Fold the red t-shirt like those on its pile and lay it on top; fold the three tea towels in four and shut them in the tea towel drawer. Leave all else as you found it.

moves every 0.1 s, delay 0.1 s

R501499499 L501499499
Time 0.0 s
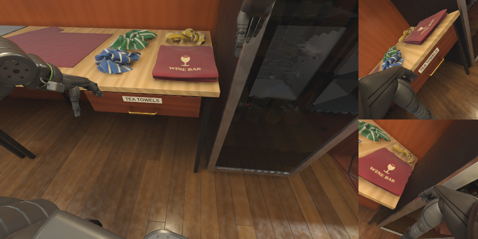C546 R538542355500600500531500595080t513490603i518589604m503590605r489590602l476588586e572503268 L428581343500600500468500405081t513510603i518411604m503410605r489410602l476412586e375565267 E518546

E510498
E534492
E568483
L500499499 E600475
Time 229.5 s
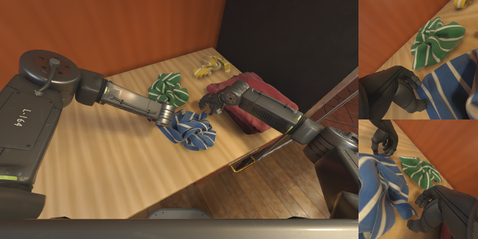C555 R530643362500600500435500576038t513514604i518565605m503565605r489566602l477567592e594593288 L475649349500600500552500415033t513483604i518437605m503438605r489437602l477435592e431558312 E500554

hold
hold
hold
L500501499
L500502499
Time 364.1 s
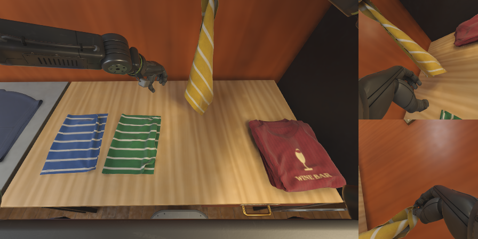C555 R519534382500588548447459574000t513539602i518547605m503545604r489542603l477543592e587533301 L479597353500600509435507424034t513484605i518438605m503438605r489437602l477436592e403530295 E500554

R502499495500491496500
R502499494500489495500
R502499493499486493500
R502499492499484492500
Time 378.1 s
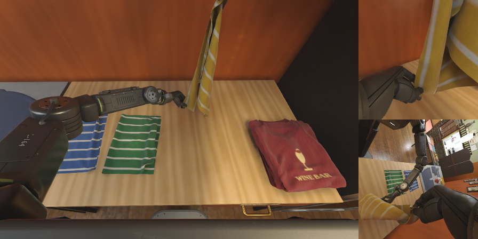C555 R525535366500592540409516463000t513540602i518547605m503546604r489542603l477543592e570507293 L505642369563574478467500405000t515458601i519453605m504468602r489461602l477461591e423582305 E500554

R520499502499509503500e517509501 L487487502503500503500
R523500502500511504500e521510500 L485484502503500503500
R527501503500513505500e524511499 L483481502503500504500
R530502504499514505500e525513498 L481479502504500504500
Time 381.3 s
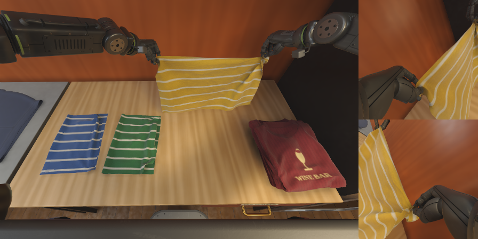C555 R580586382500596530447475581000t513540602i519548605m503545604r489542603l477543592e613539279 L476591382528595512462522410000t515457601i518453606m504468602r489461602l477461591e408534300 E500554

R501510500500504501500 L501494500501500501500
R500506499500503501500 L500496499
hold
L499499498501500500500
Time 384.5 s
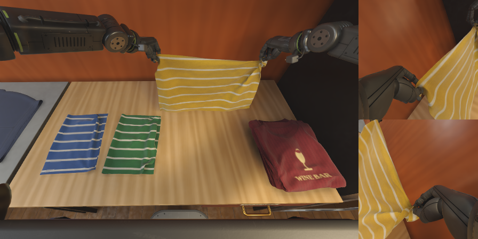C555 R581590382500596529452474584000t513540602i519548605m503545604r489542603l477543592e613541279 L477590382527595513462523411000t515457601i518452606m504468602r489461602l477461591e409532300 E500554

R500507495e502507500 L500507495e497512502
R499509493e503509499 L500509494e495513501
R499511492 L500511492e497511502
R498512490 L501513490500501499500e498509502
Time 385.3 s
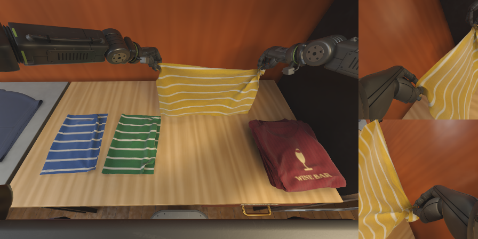C555 R581598378500596529452474584000t513540602i519548605m503545604r489542603l477543592e615544277 L477598378527595513461523411000t515457601i518452606m504468602r489461602l477461591e407537300 E500554

R498523481499501500500 L501522481
R498524478498501500500 L501523478498500501500
R498524476497501500500e507513490 L501523476498501502500
R497524475496501500500 L501523474497501503500
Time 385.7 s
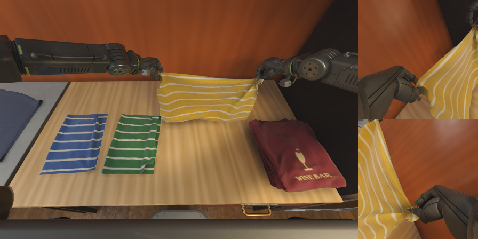C555 R581605372500596528453475584000t513540602i519548605m503545604r489542603l477543592e618547274 L478605372527596512461522411000t515457601i518452606m504468602r489461602l477461591e404541300 E500554

R498525473496502500500 L501523472497501503500
R497525472496502500500 L501522471496501503500
R497524470495501500500 L501522469497501503500
R497524469495501500500 L501521468497501503500
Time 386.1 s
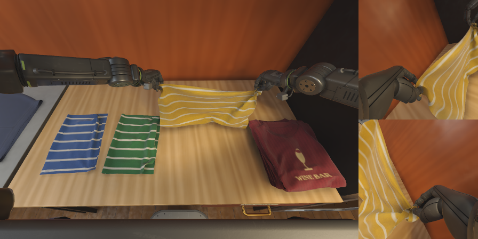C555 R580613364500597524454479586000t513540602i519548605m503545604r489542603l477543592e620551270 L478612364524597508459517410000t515457601i518452606m504468602r489461602l477461591e401546299 E500554

R497524469495501500500 L501521467497501503500e494511497
R497525469495502501500 L501520467496501502500e495508497
R497524470496502501500 L501520467496501502500
R497524470496502500500 L500519468496501503500
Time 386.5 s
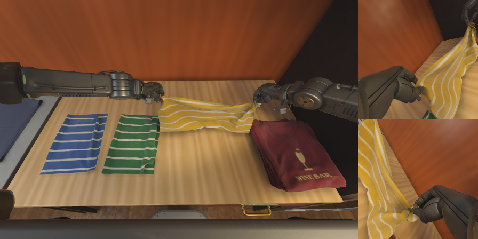C555 R579621354500598519455483588000t513540602i519548605m503545604r489542603l477543592e622554265 L479619354521598505458513410000t515457601i518452606m504468602r489461602l477461591e399550298 E500554

R497524470496501500500 L500518468497502503500
R496524471496502500500 L500518469497502503500
R497524472496502500500 L500518469498503502500
R497524472496503500500m501489494 L501517469498503502500
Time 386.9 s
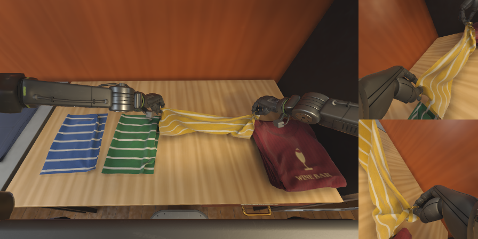C555 R579629345500599515457487589000t513540602i519548605m503545604r489542603l477543592e624557260 L479625344518598501456509411000t515457601i518452606m504468602r489461602l477461591e397553297 E500554

R497524472496503501500 L501517469498503502500
R497524472497503500500e501505495 L501517469497503502500e498509498
R497524473497503500500t506532476i497475487r500499500e501505494 L500516470497503502500e498509498
R497524473497503500500m502490495 L500516470497503502500e498508498
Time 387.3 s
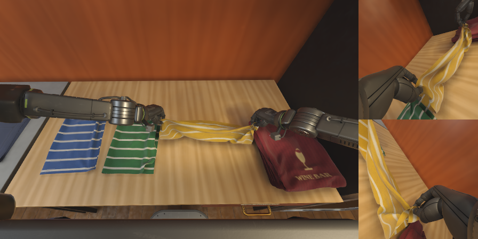C555 R578637337501599511460490591000t513540602i518548605m502545604r489542603l477543592e625559257 L479631334515599498453505412000t515457601i518452606m504468602r489461602l477461591e395557295 E500554

R497524473497503500500 L500516470498503502500e497511497
R497523473497503500500i497475487 L500516469498503502500e498513497
R497523473497503500500 L501515469498503501500e497511497
R496523473497503501500 L501515469498503502500
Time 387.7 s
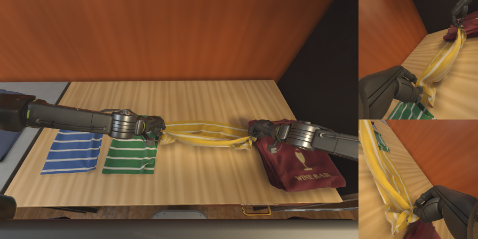C555 R577645328501600508463493593000t514540602i519548606m503545604r489541603l477543592e625562255 L479637325513599495450502414000t515456601i518452606m504468602r489461602l477461591e394561294 E500554

R497523474497503501500 L501514470498503502500
R497522475497503500500 L500513471498503502500
R497521477497503500500 L500511473498503501500
R497519479497503500500 L500510475498503501500
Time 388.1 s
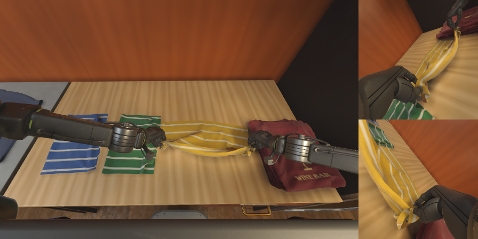C555 R576653320501600504466496594000t513540602i519548606m503545604r489541603l477543592e625564254 L480641316511599492447499415000t515456601i518452606m504468602r489461602l477461591e394565294 E500554

R497517481 L500509478
R497515483498502500500 L500508480499502501500
R498513485 L500507483499502501500
R498510487498502500500 L500506484
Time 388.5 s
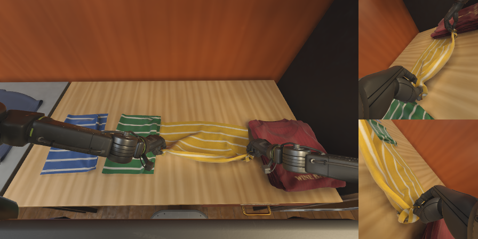C555 R576659314500600502469499595000t513540602i519548606m503545604r489541603l477543592e625566254 L480644309510599491445498417000t515456601i518452606m504468602r489461602l477461591e394568293 E500554

R499508489 L500504487499501501500e502502502
R499507491 L500503489499501501500
R499505493 L499502492
hold
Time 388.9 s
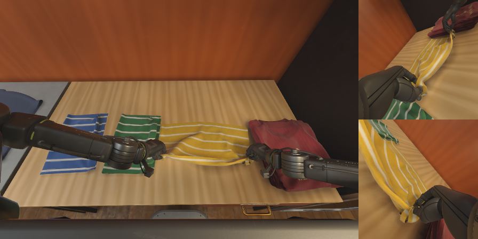C555 R576661311500600500470500595000t514540602i519548606m503545604r489541603l477543592e625567253 L480645305508599490444496417000t515456601i518452606m504468602r489461602l477461591e394570293 E500554

R499501497 L499501497
hold
hold
hold
hold
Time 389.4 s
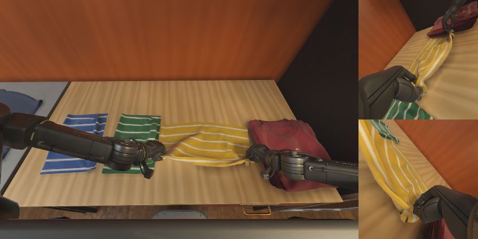C555 R575662310500600500470500595000t514540602i519548606m503545604r489541603l477543592e625567253 L480646304508599489444496418000t515456601i518452606m504468602r489461602l477461591e394570293 E500554

L500499499
hold
L500499500
L500499500
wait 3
Rt505530479i497476488
Rt503518489i498485493m501496497r500504500l499503500
Rt500498500i499497498m501503500r500509500l500506500
Rt499487503i499503500m501507501r500508499l500508500
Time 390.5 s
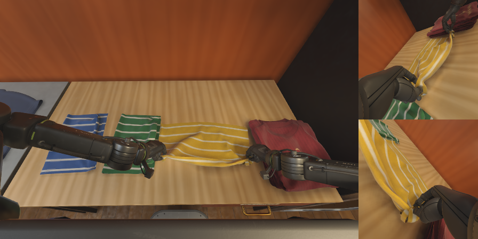C555 R575662310500600500470500595000t513540602i519548606m503545604r489541603l477543592e625567253 L480646304508599489444496418000t515456601i518452606m504468602r489461602l477461591e394570293 E500554

Rt499485503m501507501r500508500
Rt500486503i499503500l500506500
Rt500495501i500501500m500501500
Rt501500500l500502500
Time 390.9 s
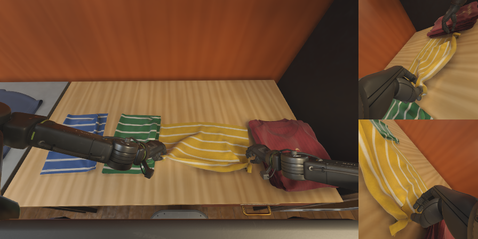C555 R575662310500600500470500595012t512527605i517551605m504552605r489551602l477552592e625567253 L480646304508599489444496418000t515456601i518452606m504468602r489461602l477461591e394570293 E500554

Rt500499500i500503500m500502500r500503500l500503500
Ri500503500l500503500
hold
hold
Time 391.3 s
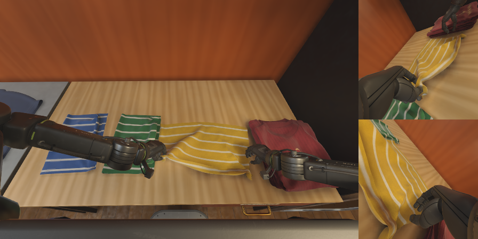C555 R575662310500600500470500595016t513525605i517554605m504554605r489554602l477556592e625567253 L480646304508599489444496418000t515456601i518452606m504468602r489461602l477461591e394570293 E500554

Rt500497500i500503500m500503500r500503500l500503500
hold
Rm500503500
hold
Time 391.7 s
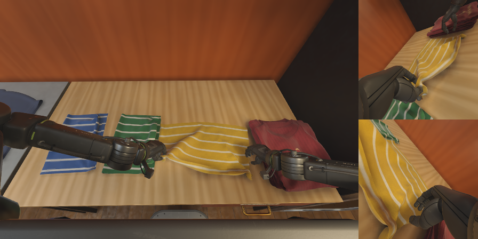C555 R575662310500600500470500595021t513522605i518556605m504556605r489557602l476559592e625567253 L480646304508599489444496418000t515456601i518452606m504468602r489461602l477461591e394570293 E500554

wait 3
R499497499
R499494499t500499500i500501500r500501500l500501500
R499488500
R498482500t500498500i500502500m500501500r500502500l500502500
